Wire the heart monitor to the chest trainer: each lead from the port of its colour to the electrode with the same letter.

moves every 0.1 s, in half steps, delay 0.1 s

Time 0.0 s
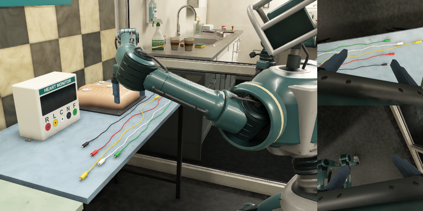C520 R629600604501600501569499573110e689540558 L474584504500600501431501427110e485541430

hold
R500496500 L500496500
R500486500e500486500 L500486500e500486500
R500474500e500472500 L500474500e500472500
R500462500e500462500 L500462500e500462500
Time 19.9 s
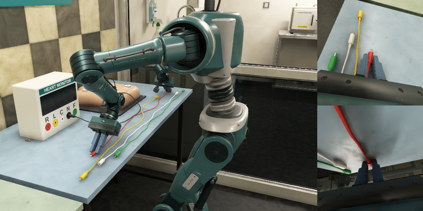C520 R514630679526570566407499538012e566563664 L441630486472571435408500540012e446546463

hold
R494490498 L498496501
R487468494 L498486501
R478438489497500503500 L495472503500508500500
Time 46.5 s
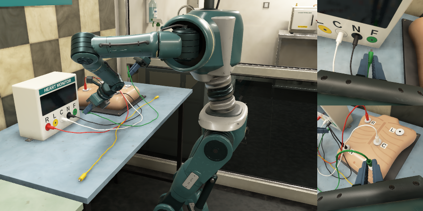C520 R458597638435571471459500591012e567543669 L417618556434571526537501593011e442535482

R499520498 L486502504
hold
hold
hold
hold
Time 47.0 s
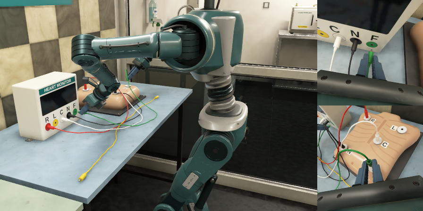C520 R457601638435571471459500591012e564545669 L414619557434571526536500593011e442537482

hold
hold
R500502500
hold
hold
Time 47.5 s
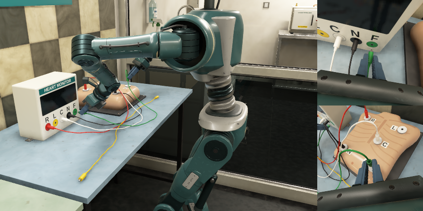C520 R457601638435571471459500591012e564545669 L414619557434571526536500593011e442537482

hold
hold
R501508502498500501500 L493502502501500502500
R501516504497500503500 L484504506
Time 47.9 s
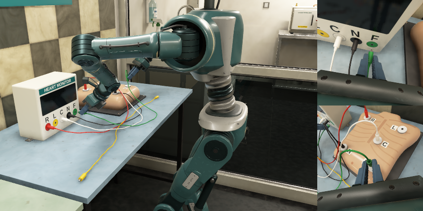C520 R457601638435571471459500591012e564545669 L414619557434570526536500593011e442537482

R501522504 L481504507501498502500
R499520502 L484500506
R500514500 L488498505
R500510500 L491498503
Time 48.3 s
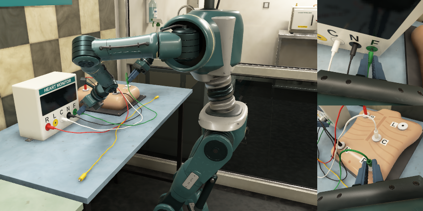C520 R457605638434569470459500591012e564546669 L410619558433569526535500594011e442538483

hold
L493500502
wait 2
R500508500498500499500 L491500503500500500500
R500512500 L488500505499500498500
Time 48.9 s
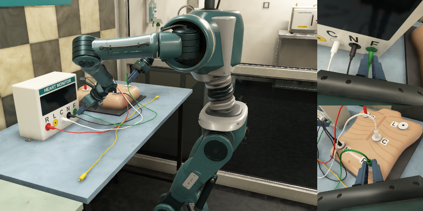C520 R457606638434569470459500591012e564547669 L410619559433570525535500594011e442538484

R500520500500500500500 L479500506
R502530501 L470500510
R502534501 L465500512
R502538501 L460498515
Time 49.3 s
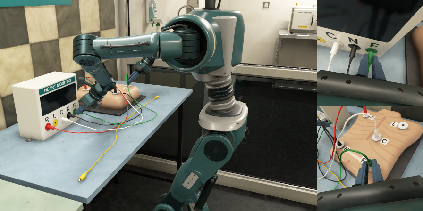C520 R457606638432567470459499591012e565547668 L409619559435572525535500594011e442537484

R502534501
R502530501
R502520501 L479500506
R500510500 L489500503
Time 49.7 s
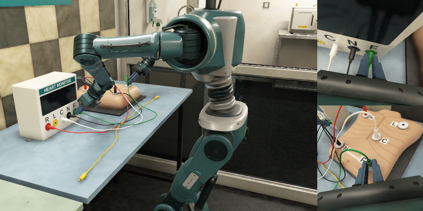C520 R457607638431566470459499591012e564548668 L408619559436573524536500593011e442537485

R500502500 L498502499503500505500
R500496500 L502502499
hold
L502500499
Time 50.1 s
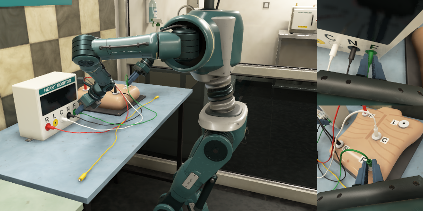C520 R457607638434569470459501591012e564547669 L408619559434571525536500593011e442538484

hold
hold
R500496500499500502510 L504500499500500500510
R500496500499500502508 L504500499500500500509
R502496501500500500500
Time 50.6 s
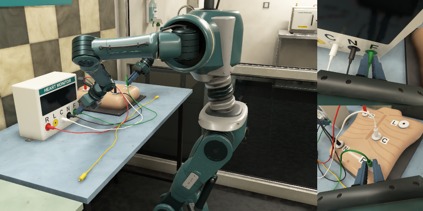C520 R457607638433568470459500591018e564547669 L408619559434570525535500594011e442538484

Re498492501
hold
hold
R500502500
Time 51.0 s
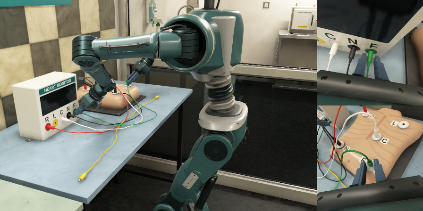C520 R457607638434568470459500591020e564546669 L409619559434571525536500593020e442538484

hold
R504498501 L507492496
R511490505 L522478490
R520482508503498497500 L537462474500494500500
R528476511509496490500 L551454451500484500500e500468465
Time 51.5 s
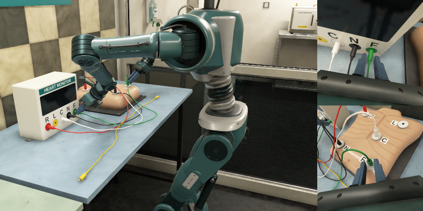C520 R458606639434569470459500591020e565546669 L411617558434570525536500593020e442536482

R536476511519490479500 L552458426500472500500
R541482508528486469500 L542474408500458500500
R544488505534484462500 L533488399500448500500
R548492502537482461500 L528500394500446500500
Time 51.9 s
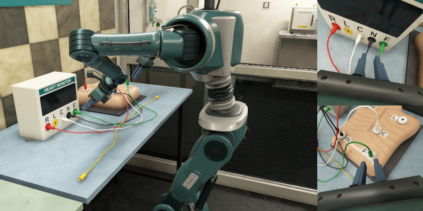C520 R465601641446581476453495588020e568542669 L421609544430570512517499599020e442532474

R551496499537482461500 L524504392500446500500
R552502493537482461500 L524504392498446499500e509510465
R549510490535484460500 L526504393498446499500e510508459
R548516487535484460500 L526504393500446500500e515510458
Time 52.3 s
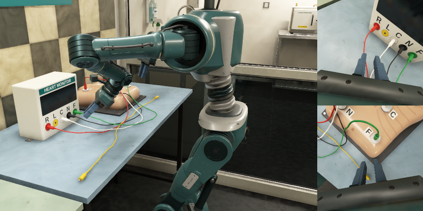C520 R476600641474596495440487579020e561541670 L426609521431571485477499597020e444535466

R544520486537482461500 L526504393500444500500
R539524489537482461500e426508488 L528504394500446500500
R533530493535484460500e420508482 L529504396498446499500
R528532498535484460500 L529504396498446499500
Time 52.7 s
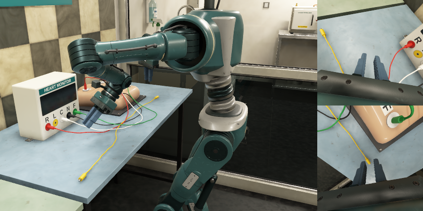C520 R485603638501598520427487567020e548542668 L432609498443571459441499581020e448537455

R523536501537484461500 L529502396500446500500
R518538501537484461500e418514467 L531504397500448500500
R513538504532484464500e416500460 L532512401498450499500
R508538507529486467500e419492457 L530526407498456499500
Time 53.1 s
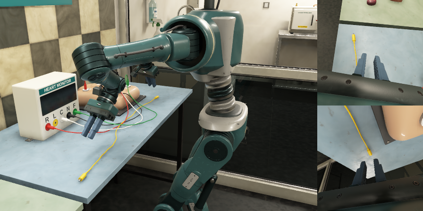C520 R490611638525585547417493556020e530545662 L439610475463571440414499551020e456538441

R507534504522490477500e438494462 L522536427500468500500
R504528501512496489500e465498477 L513544458500484500500
R502520501e485500489 L505538485
hold
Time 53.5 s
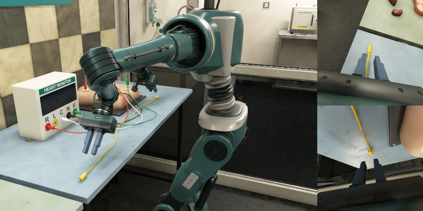C520 R491618639534571562413500549020e517544655 L443618460479571433404499529020e462539433

L500504500
hold
L500500500
R502506507 L495504494
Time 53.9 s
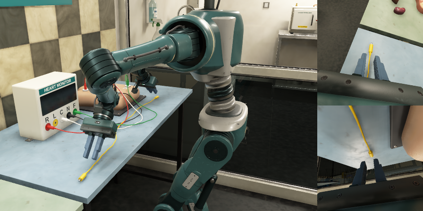C520 R491619639535571562413500549020e516544654 L443620459479571433404499529020e462540434

R506514516500498500500 L491512481500498500500
R511522524 L490520470500496500500
R512530529 L488526463500494500500
R512534529498498499500 L488530465
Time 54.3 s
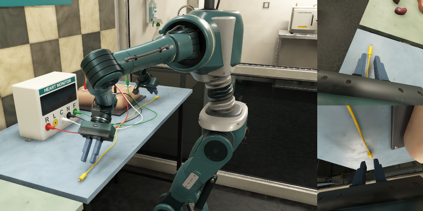C520 R493622642534571562412500548020e518545656 L442622456480571432404499528020e464541432

R510532522 L490530472498498499500
R506526514 L493528481
R503520509 L495522488
R502512507 L500514494
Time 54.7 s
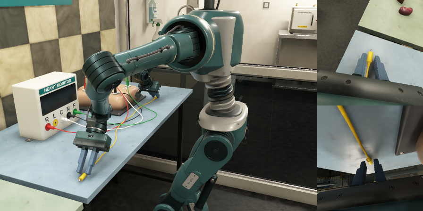C520 R495628647534571562412501548020e521548657 L440629450482570431403500526020e464542432

R501506502 L501506498
hold
hold
R502504501500500500497 L500502500501500498496
R502502501500500500481 L500502500502500499480
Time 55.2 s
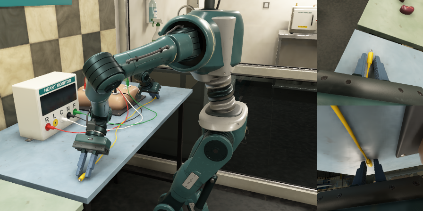C520 R495629648533571562412500547019e521548657 L439630449481570431403500526020e464543432

hold
L504502499500500500500
hold
R502498501 L502498501
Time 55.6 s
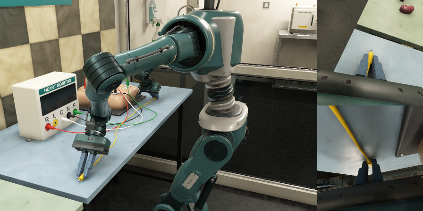C520 R495629648533571562412499547011e521548657 L439630449481571432403499526012e465543432

R498478501 L500480506501502498500
R489452503498502501500 L495454515500506500500
R481432501490506512500 L490434526500522500500
R477422499481510521500 L485426537500540500500
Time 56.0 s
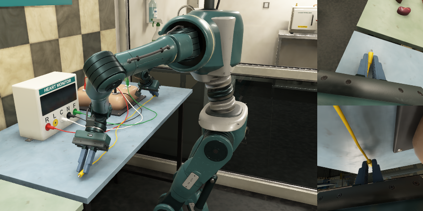C520 R494624648533571561412500548011e522545658 L439626450480571432404500528012e466541430

R473418498472514529500e560446535 L478430552500552500500
R468420496466516536500e571450534 L474442565500556500500
R457424497466516538500 L472462579500558500500
R446432500466516538500 L470476587500558500500
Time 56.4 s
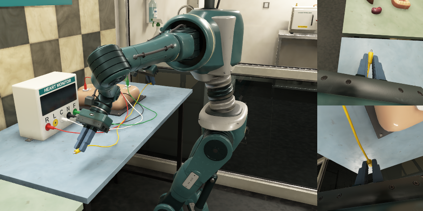C520 R488607648521587543418492557011e535535665 L435611461458571443420500559012e469536427

R428446503466518538500 L470488591500558500500
R417462506466518538500 L470498591500558500500
R408478508466516538500 L472502592500558500500e482508519
R403490510466516538500 L474502594500558500500
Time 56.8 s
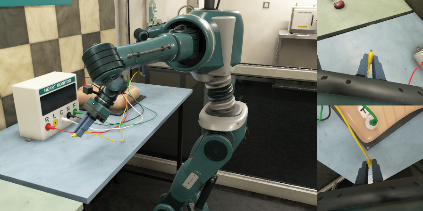C520 R474596648499598518429487569011e544532668 L429608480438571466452500588012e464536432

R403494510466518538500e496514499 L475500595502558501500
R403496510466518538500e492514498 L476500593502558501500
R402496512465518540500e489520497 L474504592501558498500
R402498512466516538500e485528493 L470508591501556498500
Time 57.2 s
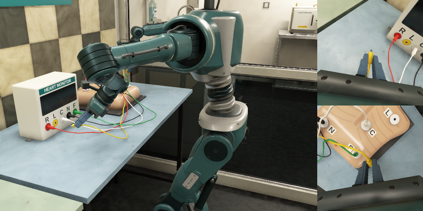C520 R453594651472596494442488580011e543534668 L423608501429570495494500600012e460537436

R400496514463516539500e478534491 L464518585500552500500
R398500513466518538500 L457530575500544500500
R397512515472516531500 L443544556501528498500
R404524515478512523500 L432550540
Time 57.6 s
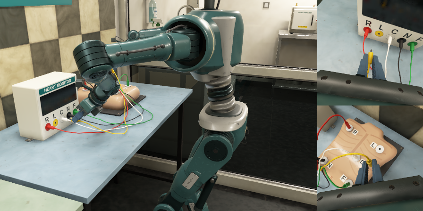C520 R432593653445580475454496589011e537541666 L416612519433571522532501595012e455536442

R436540510490506514500 L436538525
R472544504 L451518517502498501500
R494530500 L475504507
R499512498500500500500 L491500502
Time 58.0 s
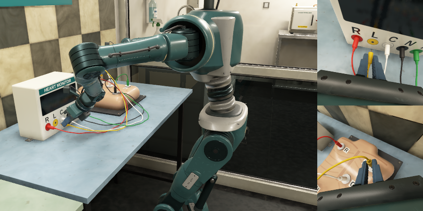C520 R418599656435570471459500591011e528550660 L403619526434571526536500593012e450539450

hold
hold
R502510499498500501500 L491500502499500502500
R504516499 L484500506
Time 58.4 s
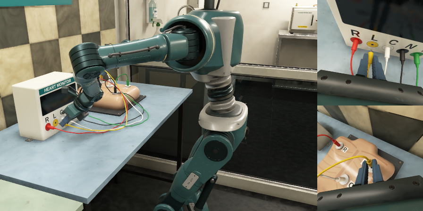C520 R418601656435570471459500591011e527551660 L402619526434571525536500593012e450539451

R504520499498500501500 L481500507
R502518499 L483500507502500501500
R501514498 L486498504
R498510499 L491500502
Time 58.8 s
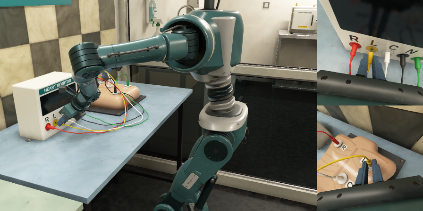C520 R419605655434569470459501591011e528553659 L398619528433570526536500593012e449539453

R500510500 L491500502
hold
hold
hold
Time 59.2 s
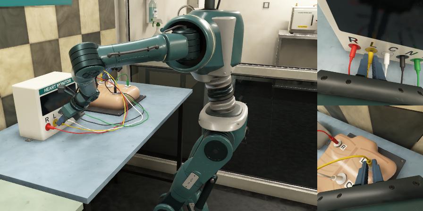C520 R419605655434569470459501591011e528554659 L398619528434570526536500593012e449539453

R501510498501500496500 L491500502
R501514498502500494500 L487500502498500499500
R501522498e490496497 L479500506
R501530498 L472498508
R502536499 L467498511
